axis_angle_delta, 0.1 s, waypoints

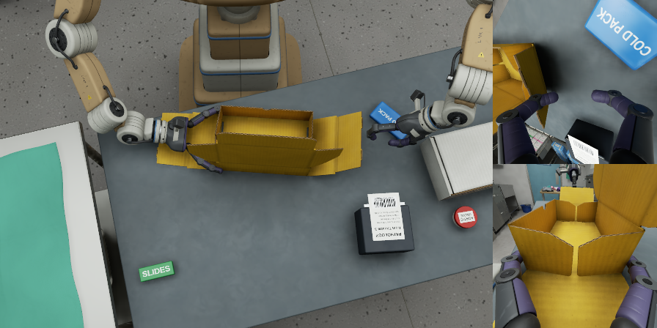R 412 -51 26, 9 97 -22, 100 -9 0, 126, tips 0 -84 139, 0 84 139. L 443 347 75, 5 -51 -86, 10 86 -50, 47, tips 0 32 131, 0 -32 131. Base. Camera 789 1 1280, -24 1 -97, 3 100 0

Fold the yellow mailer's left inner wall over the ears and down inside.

right position: -0.1 0.0 -0.1; rotation: 0.01 -0.03 -1.00 0.8; thumb: 0.0 0.7 0.3; index: 0.0 -1.3 0.6
left position: 0.4 -2.0 -3.6; rotation: -0.10 0.21 0.97 1.5; gripper: 4.7; thumb: 0.0 0.0 0.0; index: 0.0 0.0 0.0
base: 0.0 0.0 0.0
